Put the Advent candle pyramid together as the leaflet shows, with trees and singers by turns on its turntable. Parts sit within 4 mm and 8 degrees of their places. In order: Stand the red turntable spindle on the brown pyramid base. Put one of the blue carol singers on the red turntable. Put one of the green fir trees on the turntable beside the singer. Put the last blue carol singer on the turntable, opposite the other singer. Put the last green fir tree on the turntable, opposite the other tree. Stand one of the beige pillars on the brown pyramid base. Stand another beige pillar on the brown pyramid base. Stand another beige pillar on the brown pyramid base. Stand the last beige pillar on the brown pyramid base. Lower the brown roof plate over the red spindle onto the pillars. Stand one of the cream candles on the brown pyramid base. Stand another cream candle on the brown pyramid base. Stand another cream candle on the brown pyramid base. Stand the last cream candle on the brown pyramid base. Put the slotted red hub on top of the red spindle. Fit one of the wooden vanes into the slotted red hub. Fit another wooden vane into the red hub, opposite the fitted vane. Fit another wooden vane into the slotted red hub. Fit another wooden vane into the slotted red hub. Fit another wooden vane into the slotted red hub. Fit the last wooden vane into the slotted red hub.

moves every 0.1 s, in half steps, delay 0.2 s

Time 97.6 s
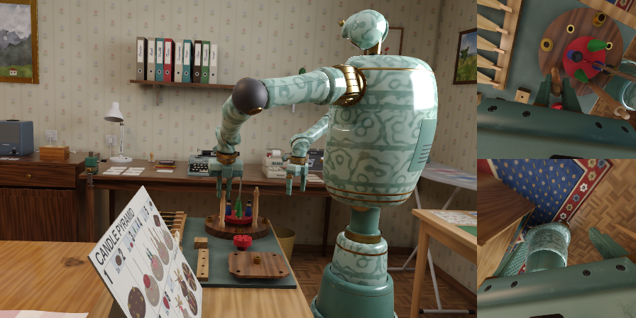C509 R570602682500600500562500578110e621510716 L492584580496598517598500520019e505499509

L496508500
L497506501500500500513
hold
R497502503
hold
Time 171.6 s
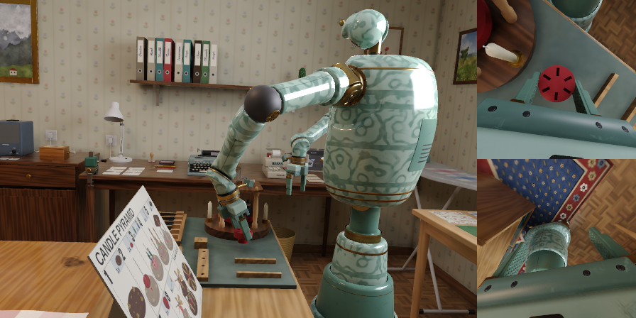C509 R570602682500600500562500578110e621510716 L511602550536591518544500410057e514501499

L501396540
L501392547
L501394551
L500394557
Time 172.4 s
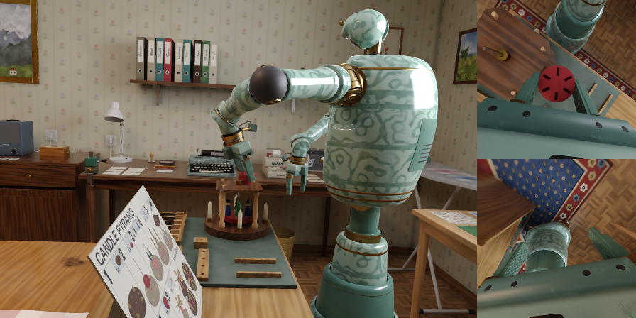C509 R570602682500600500562500578110e621510716 L512561568536592518544501410057e516492495

L486450584e465498541
L484478578e470504541
L484504568
L486522549
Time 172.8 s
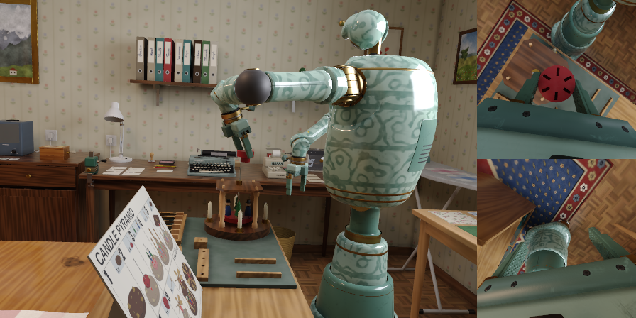C509 R570602683500600500562500578110e621510716 L509547586537591518544500410057e505494509

L490530531
L494522517
hold
hold
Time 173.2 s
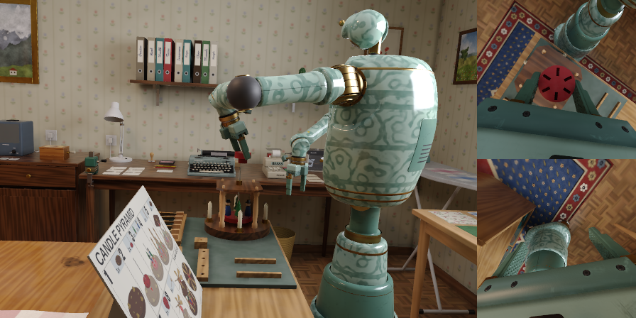C509 R570602682500600500562500578110e621510716 L508551594537591518544500410057e501498516

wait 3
L497502503
hold
hold
L494504504
L491506505
L489510504
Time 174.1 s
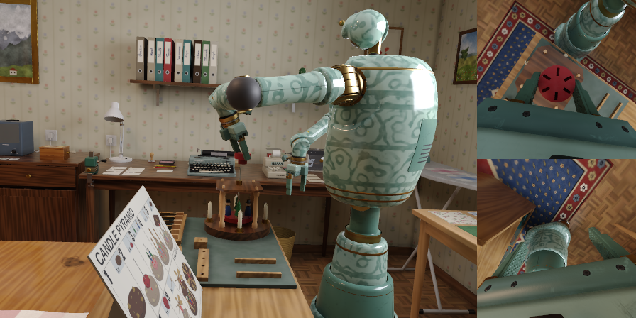C509 R570602682500600500562500578110e621510716 L508551594537591518544500410057e501498516

L489510504
L489512504502500501500
L492512503
L495514502
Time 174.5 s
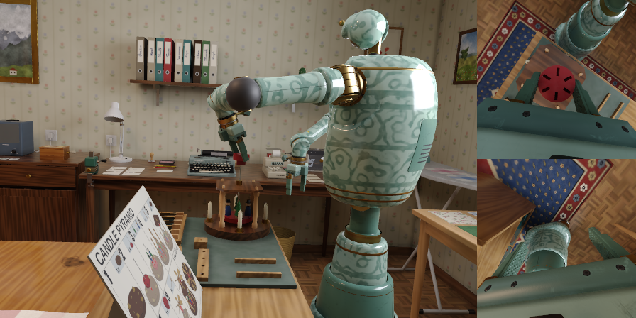C509 R570602682500600500562500578110e621510716 L507552594537591518544500410057e501498517

L497514503
L497514503
L497512501
L497512501
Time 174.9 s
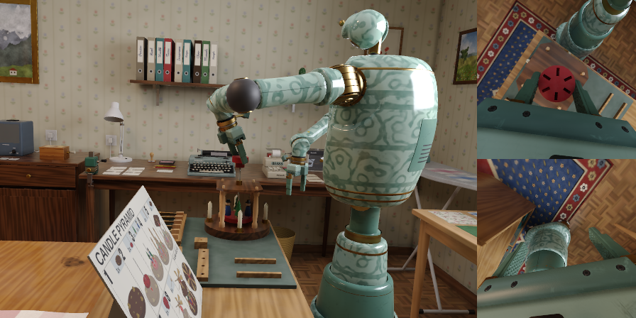C509 R570602682500600500562500578110e621510716 L506555594536591519544501410057e501499517

L497514501
L497514503
L497512503
L497512503
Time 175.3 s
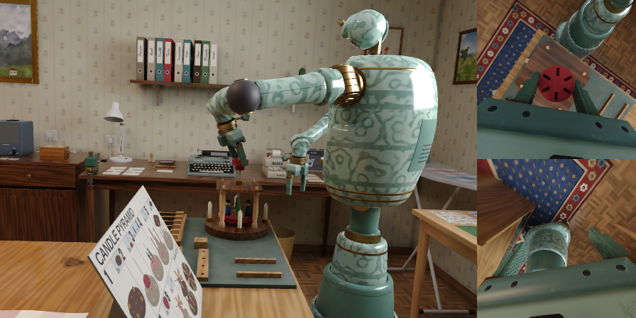C509 R570602682500600500562500578110e621510716 L506557594536591519544501410057e501500517

L497514503
L497512501
hold
hold
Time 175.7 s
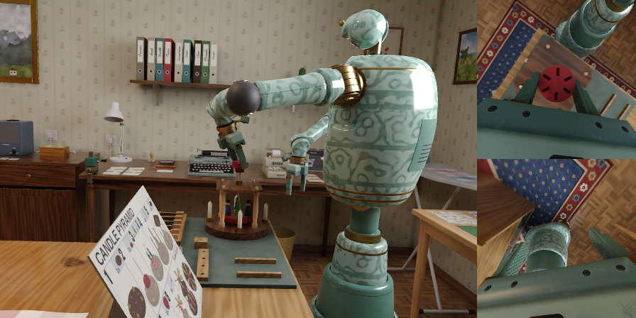C509 R570602682500600500562500578110e621510716 L506559595536591519544501410057e501501517

L497508503
hold
L497506501
L497504501
L497502503500500500513
L497502503
hold
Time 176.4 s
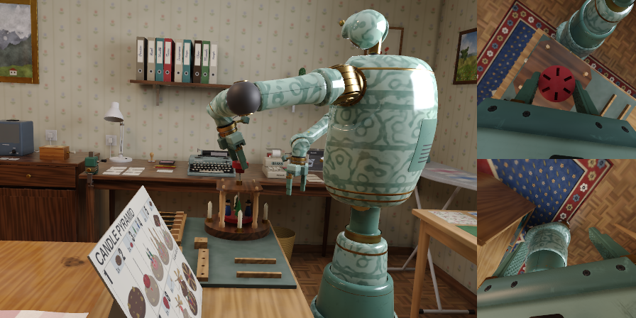C509 R570602682500600500562500578110e621510716 L506559594536591519544501410057e501501517

hold
L492496498
L478482494
L459474492497502503500
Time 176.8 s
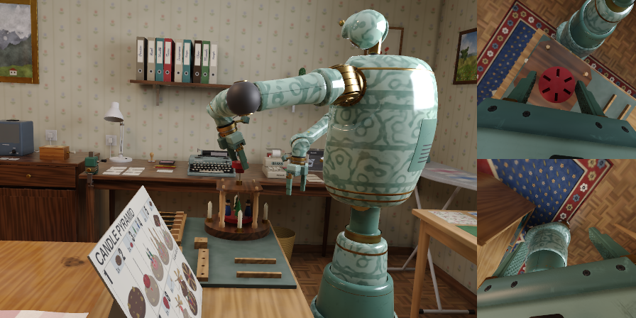C509 R570602682500600500562500578110e621510716 L506559594536591519544501410070e502501517

L439480494494506508500
L422502502492510516500
L404530513489514524500
L394554524486518531494
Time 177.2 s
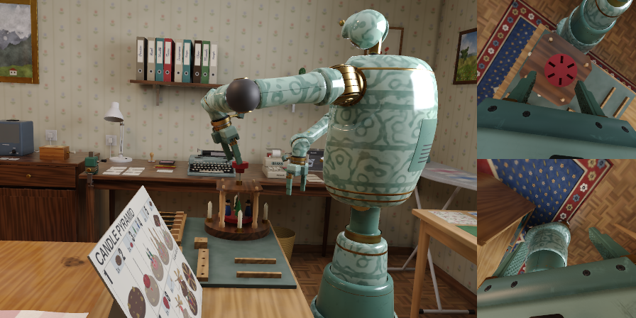C509 R570602682500600500562500578110e621510716 L497554593533593516541501409070e500499520

L399576533486520535500
L405590538488522541481
L413600541489524543500
L418604544491524544480
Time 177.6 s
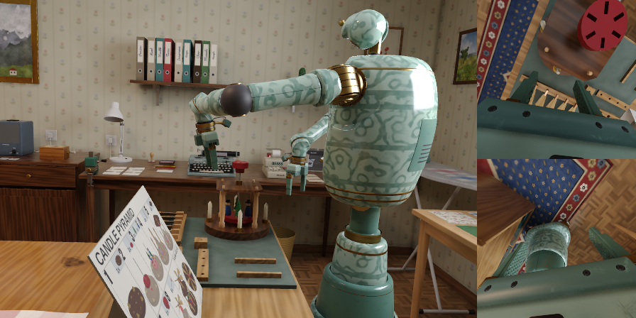C509 R570602682500600500562500578110e621510716 L477566598513599504529500404049e497506535

L423604544494520541500
L427604543496518538500e512540541
L432600541497516530500
L443590538499512522500
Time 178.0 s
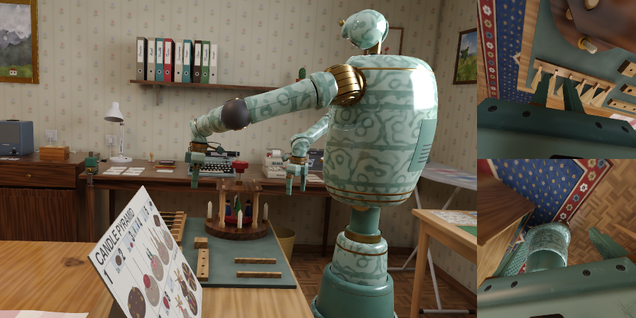C509 R570602682500600500562500578110e621510716 L462584605488599498515500401025e498514546

L459570527500506513500
L471546520
L484524510
hold
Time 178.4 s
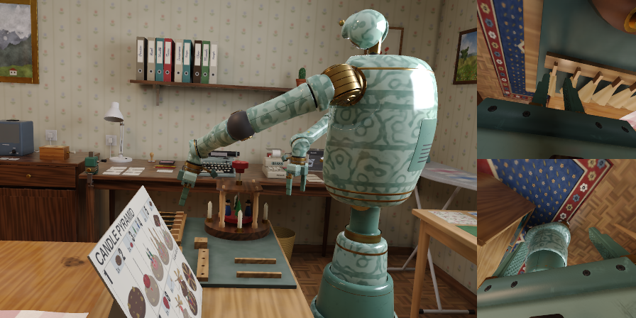C509 R570602682500600500562500578110e621510716 L451603612473596498507500400025e503523563

hold
hold
hold
L491524505500500500496
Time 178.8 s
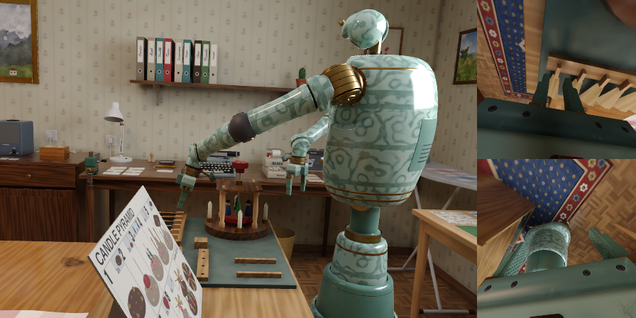C509 R570602682500600500562500578110e621510716 L451604613472596498507500400025e503524563

L491540505500500500492
L491542505
L491536505
L491526505
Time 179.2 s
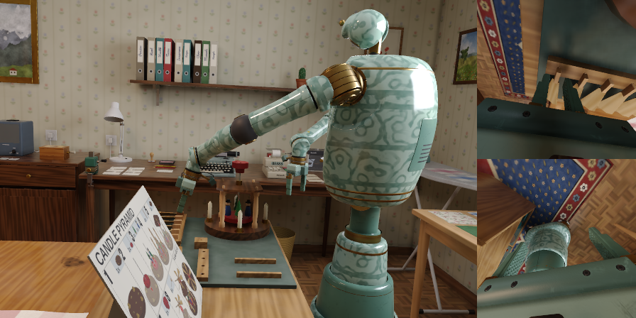C509 R570602682500600500562500578110e621510716 L450608613472596498507500400025e505525565

L490514507500500500480
hold
hold
hold
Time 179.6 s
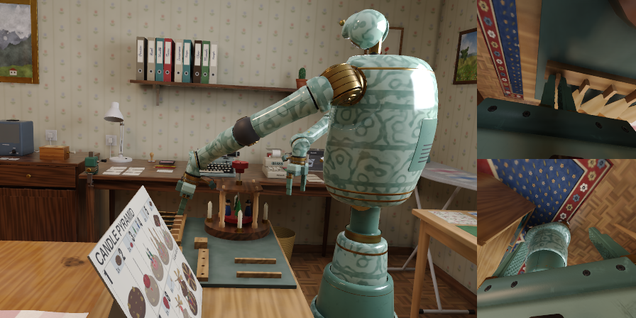C509 R570602682500600500562500578110e621510716 L451611613472596498507500400007e507527568

L491508505
L491494505
L491480505
L492474503499498497500
L493478501499494497500
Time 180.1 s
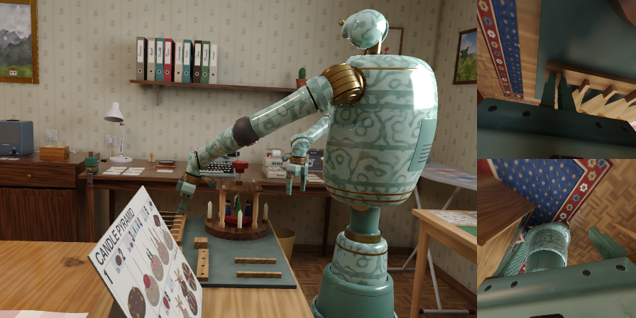C509 R570602682500600500562500578110e621510716 L450609613472596498507500400007e505526566

L492480498500490500500
L492476490500484500500
L493460468500472500500
L494444446498456499500
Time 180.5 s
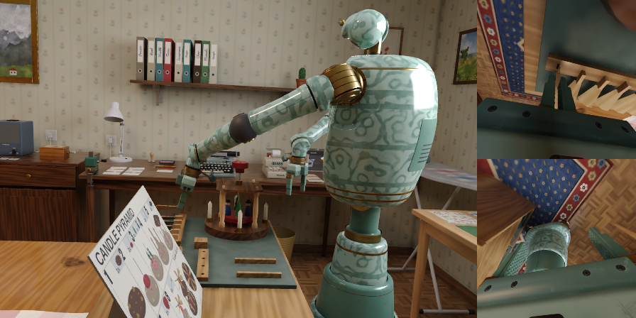C509 R570602683500600500562500578110e621510716 L450603612472596497512500401007e503523562

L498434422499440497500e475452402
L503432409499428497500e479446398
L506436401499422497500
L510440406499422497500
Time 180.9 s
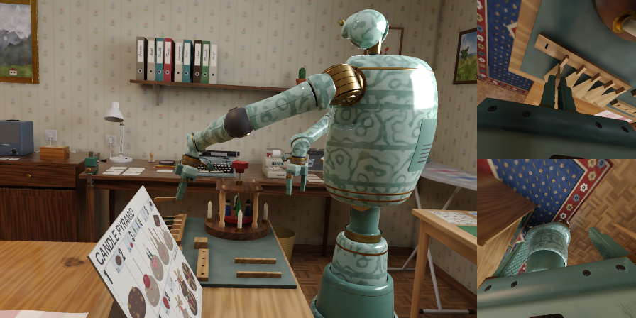C509 R570602682500600500562500578110e621510716 L451590598475596488547501412007e498515547

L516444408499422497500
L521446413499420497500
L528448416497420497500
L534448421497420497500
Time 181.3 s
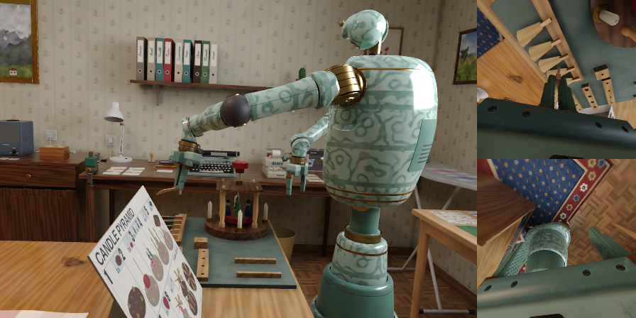C509 R570602682500600500562500578110e621510716 L454576577486596477587501452008e498507532

L546448429499420497500
L558446436499420497500
L570444449499420497500
L579448468499424497500
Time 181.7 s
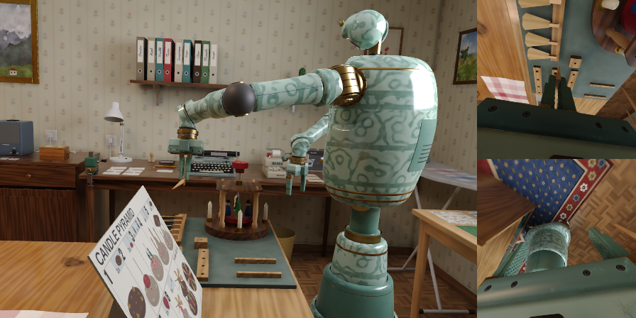C509 R570602682500600500562500578110e621510716 L461566563499596473600501500007e499501522

L585456497499428497500
L589462526500430496500
L589470556500430496500
L589476579499432497500
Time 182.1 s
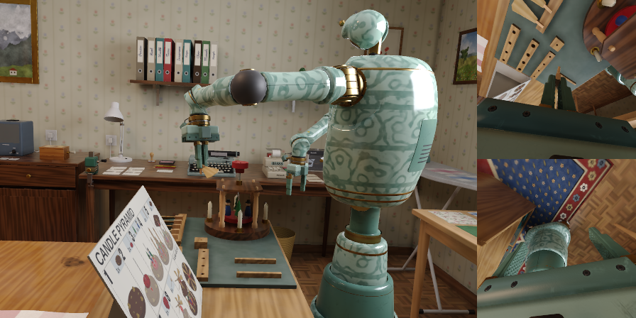C509 R570602682500600500562500578110e621510716 L481553556515597478581501558007e505492508

L584482594499446497500
L578488602502462496500
L568494602502480496500e476490548
L557500592
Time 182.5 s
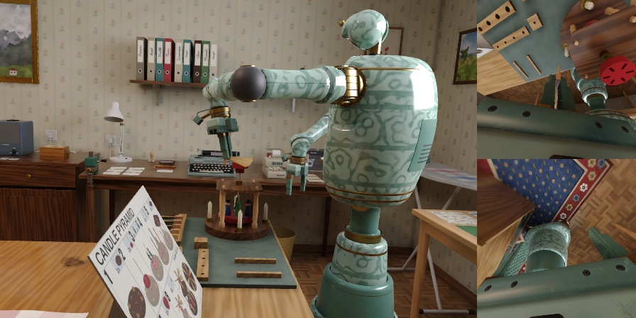C509 R570602682500600500562500578110e621510716 L500547572523596486549501587007e501491515

L541504574
L524508548
L509506524
L500504509
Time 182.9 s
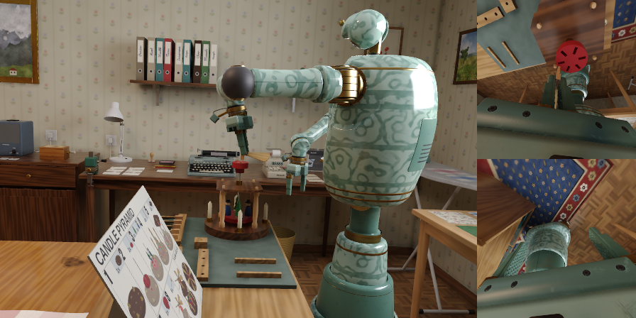C509 R570602683500600500562500578110e621510716 L510547588525596487544501590007e497491525

hold
hold
L498504504
L498506504496498494500
L498506504494498489500
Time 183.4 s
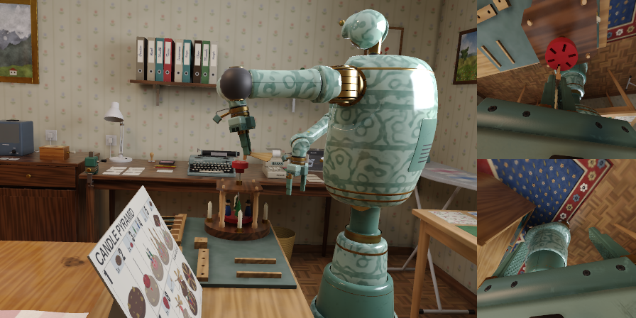C509 R570602682500600500562500578110e621510716 L512547591525596488544500590007e496491528

L497506503
L497508503
L497512501
L497514501
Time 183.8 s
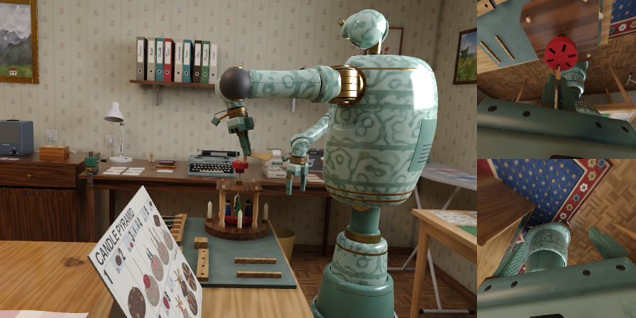C509 R570602683500600500562500578110e621510716 L512548591530594486543500590007e496492529

L497514503
L497514503
L497514503
L497514503
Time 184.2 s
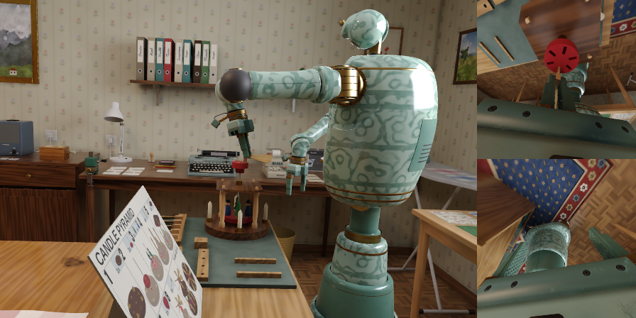C509 R570602682500600500562500578110e621510716 L512550591530594486543500590007e496493529

L497514503
L497514501
hold
hold
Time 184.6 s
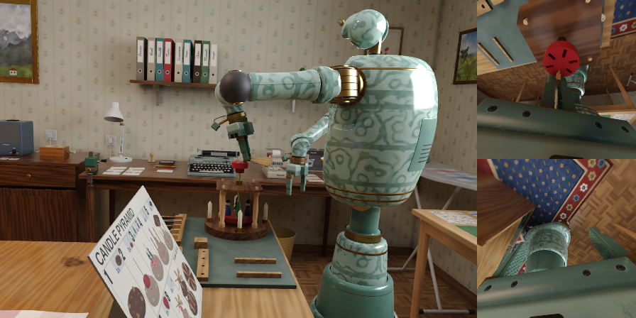C509 R570602682500600500562500578110e621510716 L512553591530594486543500590007e496494529

hold
hold
L497502503498500499510
L497502503498500499507
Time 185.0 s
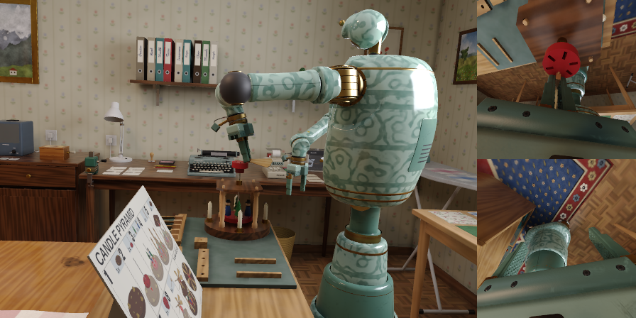C509 R570602682500600500562500578110e621510716 L512553591530594486543500590007e496494529

hold
hold
L496500505
L488490508
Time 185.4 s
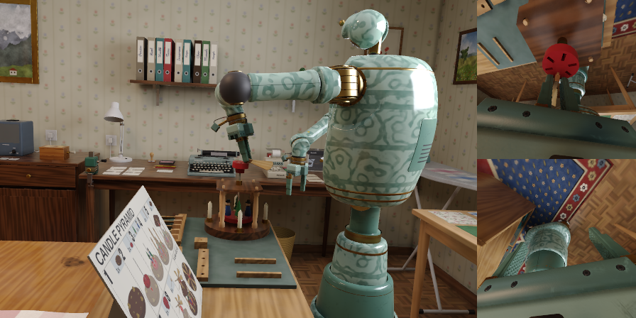C509 R570602682500600500562500578110e621510716 L512553591530594485543500590014e496494530

L474482512502498501500
L451482519502494505500
L431492525505490509500
L414512529505484513500
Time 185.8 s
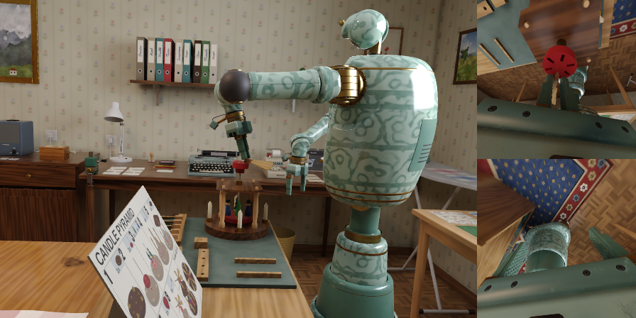C509 R570602682500600500562500578110e621510716 L509550592530595487542500591014e495492531

L408534528506482516500
L404556526506478520500
L405574520507476523504
L407586515506476525500
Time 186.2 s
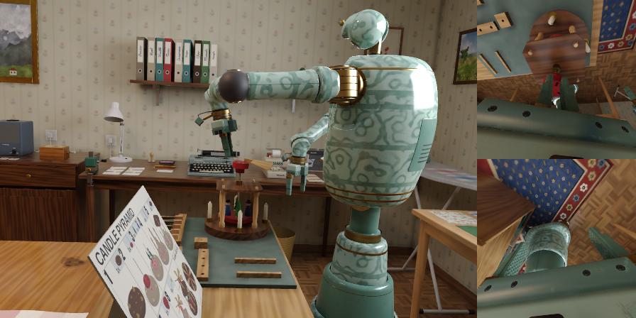C509 R570602682500600500562500578110e621510716 L493552597523597492533500594014e495494534

L412590510505476527503
L415594507505474527500
L418596506503474526503
L421598503502478525500
